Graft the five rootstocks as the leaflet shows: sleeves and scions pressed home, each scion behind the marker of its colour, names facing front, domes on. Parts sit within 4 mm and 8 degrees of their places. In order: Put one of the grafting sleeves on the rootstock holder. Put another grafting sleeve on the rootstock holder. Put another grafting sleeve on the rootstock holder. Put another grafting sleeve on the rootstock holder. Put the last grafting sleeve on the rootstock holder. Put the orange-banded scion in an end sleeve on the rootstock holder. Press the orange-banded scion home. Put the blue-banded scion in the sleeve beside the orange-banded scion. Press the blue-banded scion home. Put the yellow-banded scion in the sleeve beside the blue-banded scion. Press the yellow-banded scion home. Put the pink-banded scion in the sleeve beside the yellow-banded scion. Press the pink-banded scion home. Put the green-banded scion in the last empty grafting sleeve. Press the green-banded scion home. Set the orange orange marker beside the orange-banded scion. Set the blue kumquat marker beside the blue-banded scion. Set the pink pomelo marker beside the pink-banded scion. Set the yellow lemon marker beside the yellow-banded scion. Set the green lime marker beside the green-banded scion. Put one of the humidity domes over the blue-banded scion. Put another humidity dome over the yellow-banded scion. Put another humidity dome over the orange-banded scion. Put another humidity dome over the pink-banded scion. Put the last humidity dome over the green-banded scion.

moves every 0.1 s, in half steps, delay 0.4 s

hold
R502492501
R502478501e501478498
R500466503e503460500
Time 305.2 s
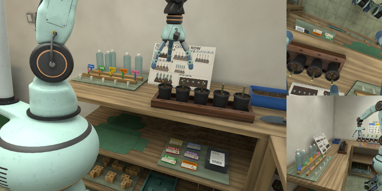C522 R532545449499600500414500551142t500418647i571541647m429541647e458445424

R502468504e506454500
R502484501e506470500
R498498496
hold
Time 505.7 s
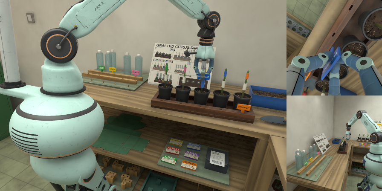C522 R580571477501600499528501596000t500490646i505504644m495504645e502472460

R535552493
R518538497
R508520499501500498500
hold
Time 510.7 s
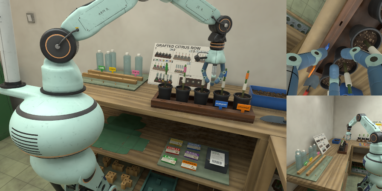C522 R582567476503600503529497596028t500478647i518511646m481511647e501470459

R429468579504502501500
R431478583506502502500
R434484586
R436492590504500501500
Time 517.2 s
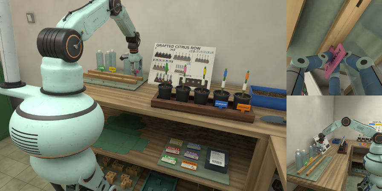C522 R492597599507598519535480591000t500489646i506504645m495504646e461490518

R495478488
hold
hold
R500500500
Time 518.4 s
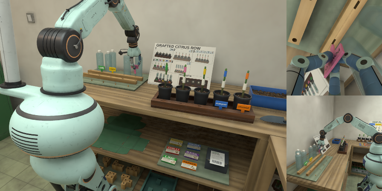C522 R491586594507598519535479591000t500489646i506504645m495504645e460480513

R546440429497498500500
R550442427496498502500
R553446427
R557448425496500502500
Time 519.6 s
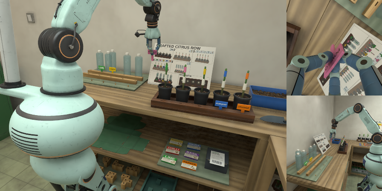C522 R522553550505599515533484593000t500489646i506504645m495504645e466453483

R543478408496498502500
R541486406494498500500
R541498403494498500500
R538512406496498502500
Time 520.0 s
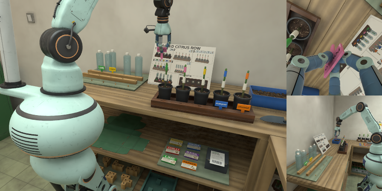C522 R533546531504599512532487594000t500489646i506504645m495504645e468450474

R535528414496500502500
R532546420496500502500
R528566431496498502500
R527580441496498502500
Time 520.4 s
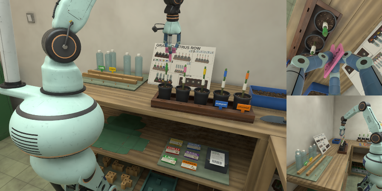C522 R542545511503599510531490595000t500489646i506504645m495504645e471448467

R523590451496500502500
R520594459496500502500
R515592468497498500500
R514590475497498500500
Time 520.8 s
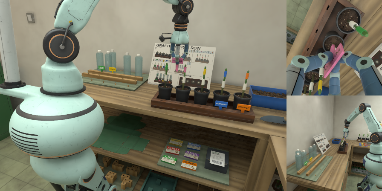C522 R549559495501600508530492595000t500489646i506504645m495504645e479452464

R510578482
R506562490498500499500
R502546494498500499500
R500532497
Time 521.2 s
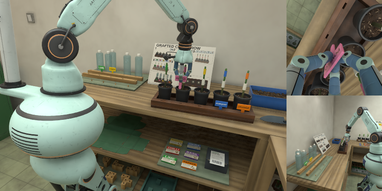C522 R553579487499600505529495596000t500489646i506504645m495504645e490460465

R500516500
R500504500
R500500500
hold
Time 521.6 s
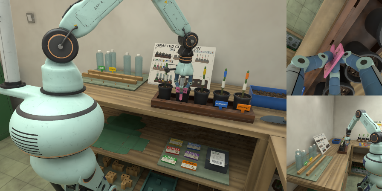C522 R553590486499600504529496596000t500489646i506504645m495504645e495466466

hold
R500504500
R498508499
R498510499
R500512500
R500512500
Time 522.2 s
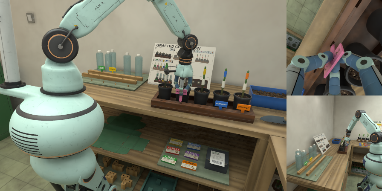C522 R554591486500600505529496596000t500489646i506504645m495504645e495466466

R500512500
R500512500
R502510501
R502510501
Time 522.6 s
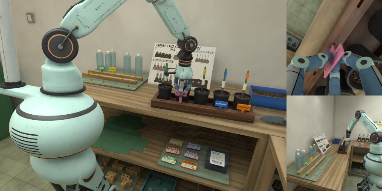C522 R553593486499600505529496596000t500489646i506504645m495504645e496468466

R500512500
R500512500
R500512500
R500512500
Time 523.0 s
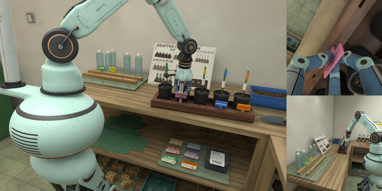C522 R554596486500600505529496596000t500489646i506504645m495504645e498469467

R500510500
R500506500
hold
hold
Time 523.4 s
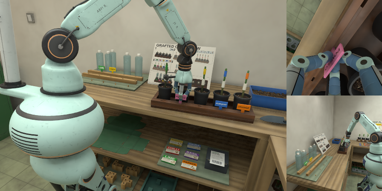C522 R554598486499600504529496596000t500489646i506504645m495504645e499471467

Rt500515491i482489487m518489486
Rt500507497i492495495m508495495
Rt500499500i501500500m499500500
Rt500497500i502501500m498501500
Rt500496500i504502500m496502500
hold
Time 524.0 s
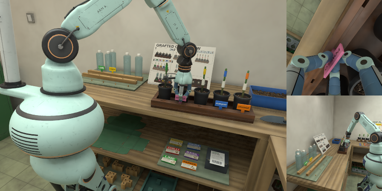C522 R554599486500600505529496596000t500489646i506504645m495504645e499471467

Ri502501500m498501500
Rt500501500i502501501m496502501
Rt500498500i505503501m494503501
R500488500t500494500i508505501m491505501
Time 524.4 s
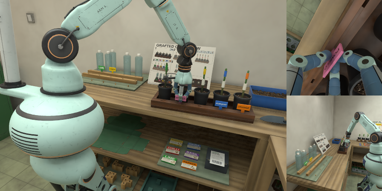C522 R554599486500600505529496596007t500485646i509506645m492505646e499471467

R500472500i508504501m492504500
R494450500t500495500
R486430504502500501500
R478414510
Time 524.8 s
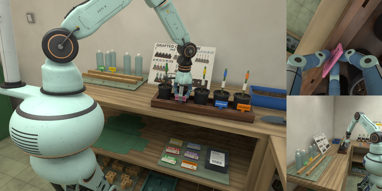C522 R554598486499600505529496596017t500483646i514508646m487508647e499471467

R470406516504500501500
R462404525
R455404530504500501500
R450412539506500502500
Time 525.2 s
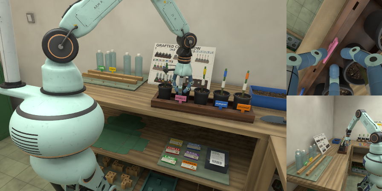C522 R551584487500600505529495596028t500478646i519511647m481511646e491462465

R447422546
R443434557505500504500
R437444567506500502500
R435462576506500502500
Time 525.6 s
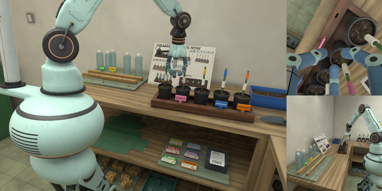C522 R541564493500600509529491595028t500478646i519511647m481511646e476450463

R434476580506500502500
R435490584507500504500
R437500585507502504500
R438508587506502502500
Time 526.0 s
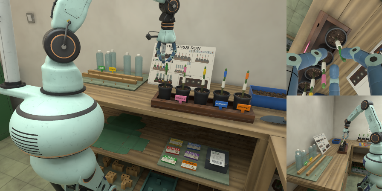C522 R528551507499599512529488595028t500478646i519511647m481511646e464444464

R438512587506500502500
R439518590507500504500
R439520590507502504500
R440524588507502504500
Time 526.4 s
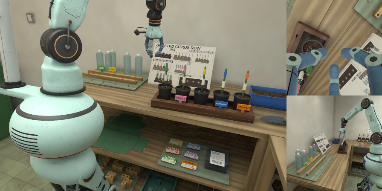C522 R513551526498599516530485594028t500478646i519511647m481511646e459443468

R441526587507502504500
R441526587507502504500
R438526587507502504500
R437526585506502502500
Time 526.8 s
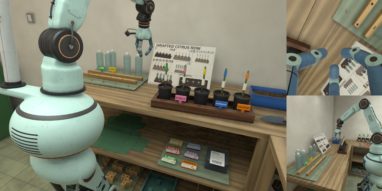C522 R500555545496598520532482593028t500478646i519511647m481511646e457446476

R437526585506504502500
R439528582507504504500
R437532583
R437536583505502504500
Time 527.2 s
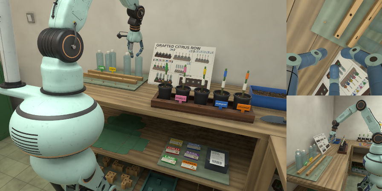C522 R486560564494597524533480592028t500478646i519511647m481511646e455451486

R439538582505502504500
R442542582506502502500
R444544581506504502500
R446546578
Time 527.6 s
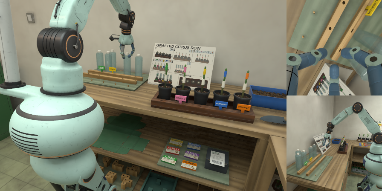C522 R472567581493596527536478591028t500478646i519511647m481511646e452458497

R451548572504502501500
R461548561504502501500
R469544548503502503500
R483536532
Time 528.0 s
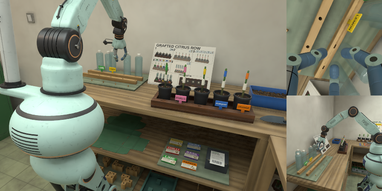C522 R459576599492595529539476589028t500478646i519511647m481511646e448470509

R491528519
R496516510503500500500
hold
hold
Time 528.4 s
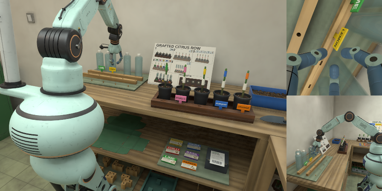C522 R452586610491595530540476588028t500478646i519511647m481511646e446481518

R500510506t500502500i499499500m501499500
R498520514t500504499i494497498m505497498
R496530517t500501500i499499500m500499500
R497538516m500500501
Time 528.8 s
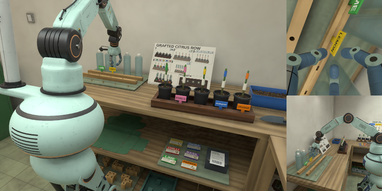C522 R452588611491595531540475588028t500478646i519511647m481511646e445482519

R498536511i502501501
R499530507
R500522503
R502516501
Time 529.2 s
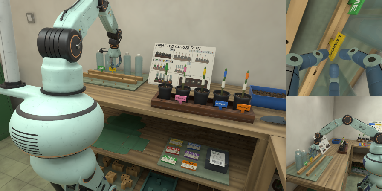C522 R451594614491595531540475588023t500480646i517509646m483510646e445489522

hold
hold
hold
Rt500505500i495498500m505497500
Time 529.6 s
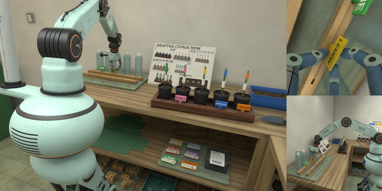C522 R451599615491595531540475588025t500479646i518510647m482510647e445493524

hold
Ri495497499m506497499
Rt500505500i495497499m506497499
Rt500505500i495497500m505497500
Rm504497500
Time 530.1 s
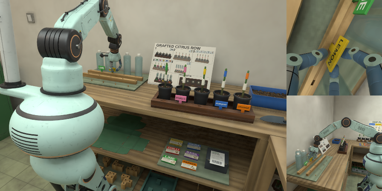C522 R451599615491595531540475588021t500481647i516509647m484509647e446493524

Rt500505500i496498500m504497500
Rt500499500i495497500m505497500
Ri495497499m506497499
Rt500502499i496497499m504497499
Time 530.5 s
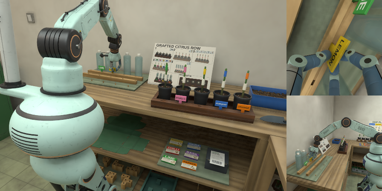C522 R451599615491595531540475588009t500487647i511506647m490506647e446493524

Rt500511496i491494494m510494493
Rt500518491i483490487m518489486
Rt500522488i477486481m524486480
R500500500m523486481
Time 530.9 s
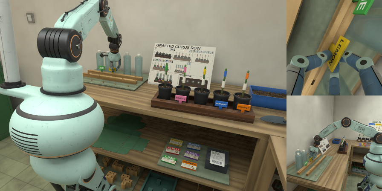C522 R451599615491595531540475588004t500486647i507505647m493504648e446493524

R500498500m522486482
R500492500
R500484500
R498478496
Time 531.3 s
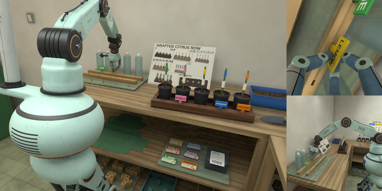C522 R451599615491595531540475588000t500489646i506504646m495504646e446493524

R495474490
R493468486
R493470483
R493476483
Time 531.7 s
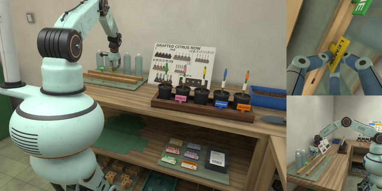C522 R451597615491595531540475588000t500490646i506504646m495504646e445490523

R495486488i479487483
hold
R500498500
hold
